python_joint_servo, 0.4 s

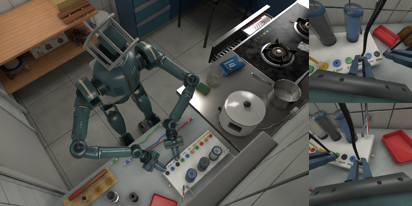R joints 83 42 -105 99 -144 35 63, 596 -120 101, 69 34 -64, 44 -90 -1, 12. L joints 76 22 -95 91 -148 51 65, 596 -14 104, 69 -32 -65, -42 -91 -1, 12. Torso joints 392. Base. Camera 839 -303 1424, -41 28 -87, 63 78 -5
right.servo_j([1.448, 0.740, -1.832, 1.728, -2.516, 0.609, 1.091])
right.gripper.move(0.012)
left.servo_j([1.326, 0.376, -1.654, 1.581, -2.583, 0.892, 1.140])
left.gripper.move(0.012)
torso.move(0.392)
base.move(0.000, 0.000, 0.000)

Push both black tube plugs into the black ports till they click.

right.servo_j([1.434, 0.687, -1.826, 1.642, -2.495, 0.586, 1.073])
right.gripper.move(0.000)
left.servo_j([1.312, 0.323, -1.653, 1.477, -2.571, 0.845, 1.109])
left.gripper.move(0.000)
